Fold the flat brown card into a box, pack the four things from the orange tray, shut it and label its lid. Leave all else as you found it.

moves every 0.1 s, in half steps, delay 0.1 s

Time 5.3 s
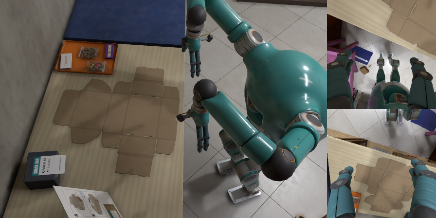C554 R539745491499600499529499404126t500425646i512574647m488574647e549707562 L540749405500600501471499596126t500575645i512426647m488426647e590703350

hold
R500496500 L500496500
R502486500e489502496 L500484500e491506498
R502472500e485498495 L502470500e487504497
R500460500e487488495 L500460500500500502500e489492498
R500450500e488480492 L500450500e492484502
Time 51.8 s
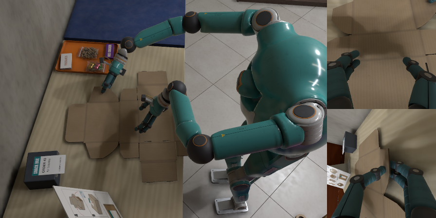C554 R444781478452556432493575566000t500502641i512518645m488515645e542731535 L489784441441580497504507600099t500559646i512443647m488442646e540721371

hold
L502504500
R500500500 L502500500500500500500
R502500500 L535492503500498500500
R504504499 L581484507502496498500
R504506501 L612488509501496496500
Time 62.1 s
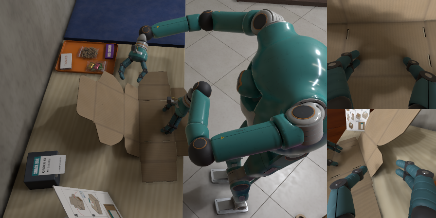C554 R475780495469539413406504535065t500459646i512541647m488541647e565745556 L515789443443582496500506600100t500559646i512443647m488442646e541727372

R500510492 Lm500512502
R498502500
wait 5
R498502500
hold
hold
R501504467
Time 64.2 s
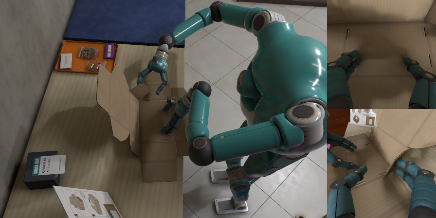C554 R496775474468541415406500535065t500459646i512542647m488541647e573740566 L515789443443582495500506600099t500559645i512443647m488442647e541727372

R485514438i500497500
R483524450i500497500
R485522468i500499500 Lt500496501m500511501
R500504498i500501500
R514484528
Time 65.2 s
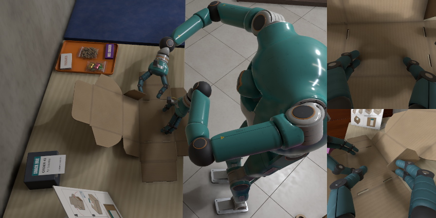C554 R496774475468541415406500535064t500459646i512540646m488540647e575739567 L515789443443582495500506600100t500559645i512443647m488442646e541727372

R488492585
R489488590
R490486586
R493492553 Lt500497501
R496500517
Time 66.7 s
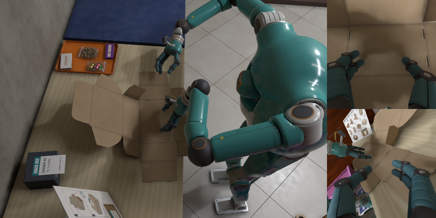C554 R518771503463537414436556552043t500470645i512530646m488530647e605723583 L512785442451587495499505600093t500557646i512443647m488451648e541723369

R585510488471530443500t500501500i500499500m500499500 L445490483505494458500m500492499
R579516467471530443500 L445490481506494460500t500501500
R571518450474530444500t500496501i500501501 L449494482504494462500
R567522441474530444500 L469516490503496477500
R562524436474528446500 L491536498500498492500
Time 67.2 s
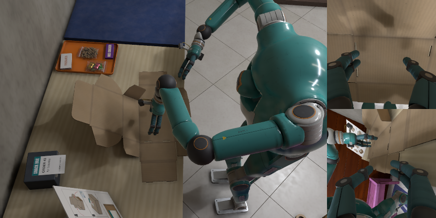C554 R539775495458535417490590543039t500472645i512528646m488528646e615719585 L498782437485599497494502600099t500559646i512443647m488442647e540720371

R555530423482520463500 L502540500
R545536406490510482500 L500530500
R524540393496502493500 L500518500
R504538395
R495524428e444560469
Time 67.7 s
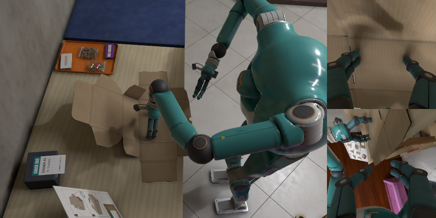C554 R550784471455535418517594531040t500471645i512528647m488528646e606738579 L498789437486599497494502600099t500559646i512443647m488442647e540723372

R494510464502498500500 L500508498500500500500
hold
R498502498
R500502500
Lt500501500
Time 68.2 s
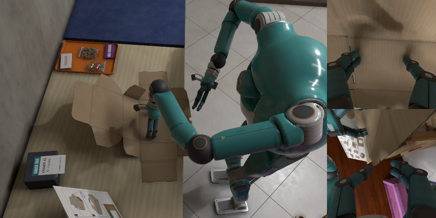C554 R549786464456536418517593532040t500471645i512528647m488528646e602742577 L498789437486599497494502600099t500559646i512443647m488442646e540723372

hold
hold
R474504504 L500514500
R450506507 L500518500
R452502504 L500520498
R465496501 Lm500501501
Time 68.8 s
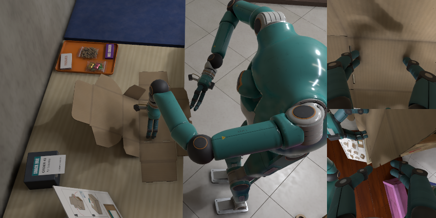C554 R542787465456536418517593532040t500471645i512528647m488528646e597741576 L498789437486599498494501600100t500558645i512443647m488441646e540723372

R480488500
R492478500
R492470500 Lm500502501
R488468501i500497499m500499500 Lt500502500
R482460500502500500500m500498500
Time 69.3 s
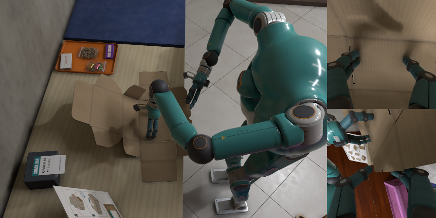C554 R539782465456536418518593532044t500471645i512534648m488530647e593736577 L498789437486599498494501600100t500559645i512443647m488441646e540723372

R475454499504498499500i500493499
R468454495506496499500i500491498m500497499 Lm500502502
R462456494510496498500i500489498m500499500
R452462494511496496500i500488498
R445468493511496496500i500487498
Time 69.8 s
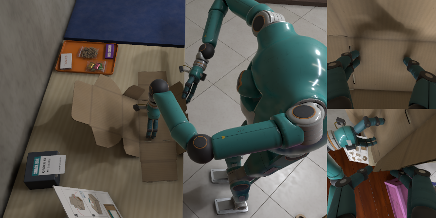C554 R533771464459542419520591537043t500471645i512534647m488528647e578720576 L498789437486599497493502600100t500559645i512443647m488442647e540723372

R443478494511498496500i500487498
R441486494514498497500i500487498 Lm500502501
R444496496512500497500i500489498
R448504497510500498500
R456514497508500498500
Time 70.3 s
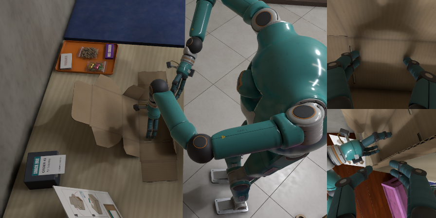C554 R519768462462551423523586546037t500471645i512523646m488528647e565706569 L498789437486599497493502600100t500560645i512443647m488442647e540723372

R467514497506500499500i500498500
R489506498i500501500
R513494501498500502500i500503501
R531488503493500504500i500504501 Lt500500501m500502500
R544492505491500504500i500506502
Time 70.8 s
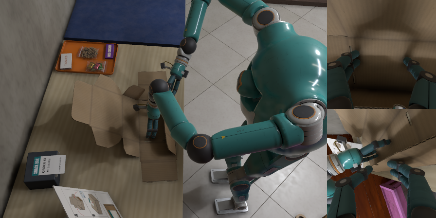C554 R517768462462553424523585547036t500471645i512521645m488528647e565706569 L498789437486599497493502600100t500560645i512443647m488442647e540723372

R548500504491500504500i500507502e551546530
R548506504489500504500i500507501e555554527
R546514504489502504500i500505501
R541522510489500504500i500504500 Lm500502501
R527520529491486504500i500501500 Lt500499500
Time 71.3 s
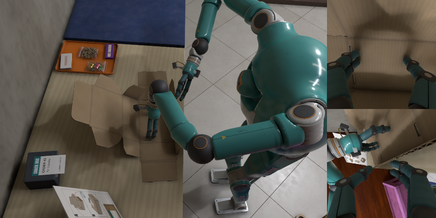C554 R530769464459544420520590539040t500471645i512529647m488528647e579719576 L498789437486599498493501600100t500560646i512443647m488442646e540723372

R514516546495474503500i500499500
R504508536498480500500
Lm500502502
hold
hold
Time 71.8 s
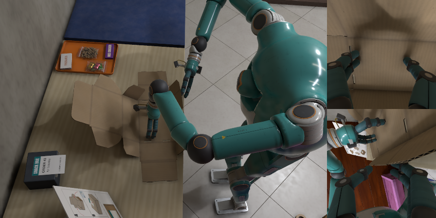C554 R533772470469541414513591538040t500471645i512528647m488528647e582713578 L498789437486599497493502600100t500559646i512443647m488441646e540723372

R503500522498512472500t500496500i500504500m500504500
R508500545498524443500t500487500i500512500m500513500 Lm500503501
R512502555499528431500t500488500
R515506552499528429500e497420495
R519508551499528431500
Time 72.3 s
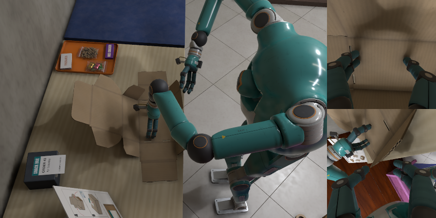C554 R536772479474550418554578531061t500460645i512538647m488538647e581697578 L498789437486599497493502600100t500559646i512443647m488442647e540723372

R523512550499528429500 Lt500499500
R521512551499528429500
R523514550499530427500
R517516541499530429500e499488496
R507520525500528433500e485504495
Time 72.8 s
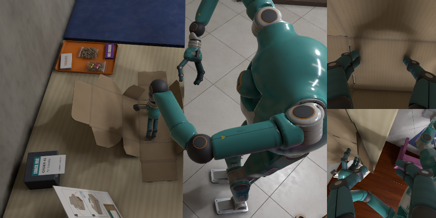C554 R542775492489560421596528508065t500458645i512540647m488540647e583687577 L498789437486599497493502600100t500559645i512443647m488442647e540723372

R498518509500518451500
R493510495
R494506491501502496500 Lm500504501
hold
hold
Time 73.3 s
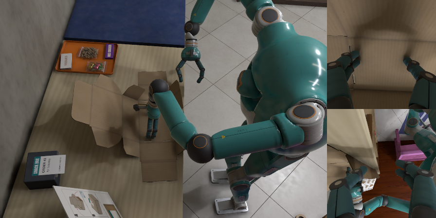C554 R542778493498562421600500498065t500458645i512540647m488540647e579688576 L498789437486599497493502600100t500559645i512443647m488442647e540723372

R498500500
hold
hold
R463506488
R429510474500498500500
R416504471
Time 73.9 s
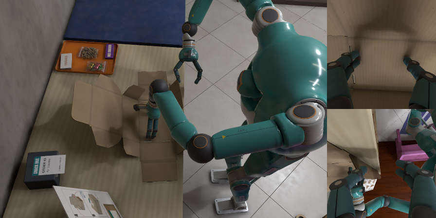C554 R535779491499562421600500498065t500459645i512540647m488540647e573690573 L498789437486599497493502600100t500559645i512443647m488442646e540723372

R421492474
R439486464
R460488449
R483490438
R503494436
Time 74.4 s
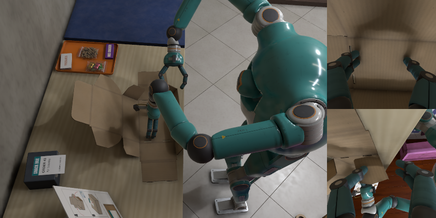C554 R522776479499562421600500498064t500459645i512540647m488540647e561691565 L498789437486599497493502600100t500559645i512443647m488442646e540723372

R519500439 Lt500498501
R527510445t500499501
R532520456 Lm500505501
R526522470t500499500
R500504498
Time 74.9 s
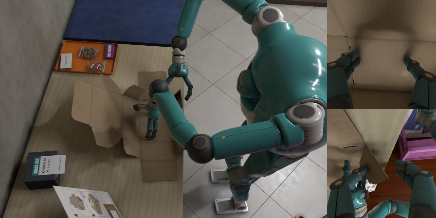C554 R529779466499562421600500498066t500457646i512540647m488540647e556693561 L498789437486599497493502600100t500560645i512443647m488442646e540723372

R471486527
R461484545t500501500e515480511 Lm500505502
R468490552e517484513
R485496552
R496496556t500501500
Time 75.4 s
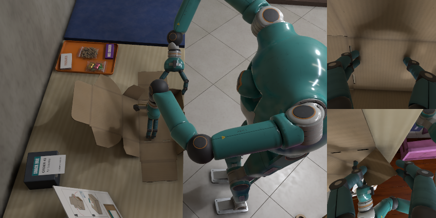C554 R522776477499561421600500499066t500458646i512540647m488541647e560690564 L498789437486599497493502600100t500559646i512443647m488442647e540723372

R501492582
R501486600
R501490569
R499498525
hold
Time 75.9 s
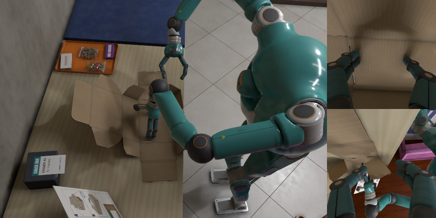C554 R523773495499561421600500498065t500458646i512540647m488541647e570688571 L498789437486599497493502600100t500559646i512443647m488442647e540723372

hold
R477500517507476515500t500504500i500496500m500496500
R459498536515452532500t500512500i500488500m500488500
R452498541519438541500t500512500m500488500e464496475
R455500538519436543500t500504499i500497499m500497499e465490473
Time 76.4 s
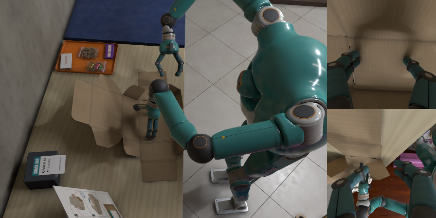C554 R516773501508569428594519528047t500468646i512531647m488532647e565688568 L498789437486599497493502600100t500559646i512443647m488442647e540723372

R457500536519436543500t500512497i500491498m500491498
R459498536519434543500t500504499i500497499m500497499
R461500537519434543500t500510498i500492499m500492499 Lt500497500m500505501
R461500535518434545500t500496501i500502501m500501501
R461500535518436545500
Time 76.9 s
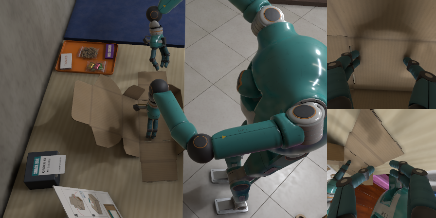C554 R506773511513585449547540579032t500476644i512525646m488525646e559687563 L498789437486599497493502600100t500559645i512443647m488442647e540723372

R461504535519436543500 Lm500506501
R463520528519442539500t500498501e487498488
R470538521515450532500e485508489 Lt500497501
R482544512508470519500e488514492
R493542506
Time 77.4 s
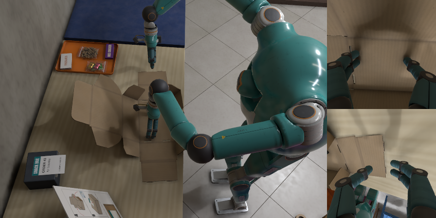C554 R498780518503594466493534594040t500471645i512528647m488528647e556688560 L498789437486599497493502600100t500559645i512443647m488442646e540723372

R498534500500500502500
R500528500 Lt500497501
R500516500
R498508500
hold
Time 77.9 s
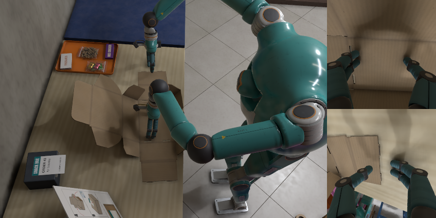C554 R498786518502594467493533594040t500471645i512527646m488528646e555691560 L498789437486599497493502600100t500559645i512443647m488442646e540723372

hold
R497498486491500498500 L503522497m500506502
R496496474483500498500 L502524498
R496502472484500499500 L502526498
R499510476487500499500 Lt500497501
R500512473 Lm500507502
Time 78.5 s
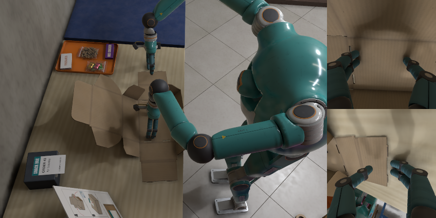C554 R497785513503590457493543590039t500471646i512527646m488527646e554693560 L498789437486599497493502600100t500559646i512443647m488441646e540723372

R502512471494500499500
R503508475491500498500
R503508475487500497500 Lm500508502
R502512479479498496500m500499501
R503514485469498497500i500497501 Lm500509502
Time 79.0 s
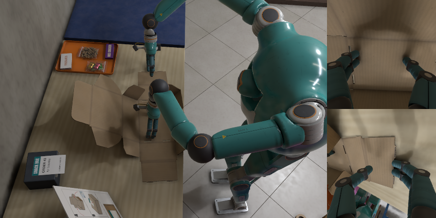C554 R497784510503587450494550587044t500471646i512532646m488532646e555695561 L498789438486599498493501600099t500558646i512443647m488440646e540723372

R504516489464498495500i500496502m500496502
R503516487466498495500i500495502m500495502 Lt500499501
R503516485470498494500 Lt500499500m500510502
R502514483474498495500i500496501m500496501
R504508481481498496500i500497501 Lt500499500
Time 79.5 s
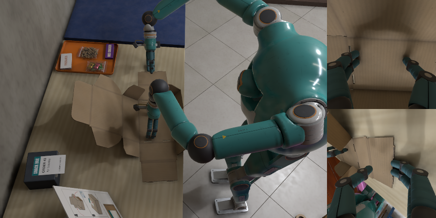C554 R497783513504574433495567574040t500471646i512528646m488528647e557703564 L498789437486599497493502600100t500558645i512443647m488441646e540723372

R504502481485498497500
R502496481487498497500i500497501m500497501 Lm500511502
R502490483487498497500e497502497 Lt500500501
R501488485485498497500i500494500m500494499
R501490487483498498500i500492499m500492498
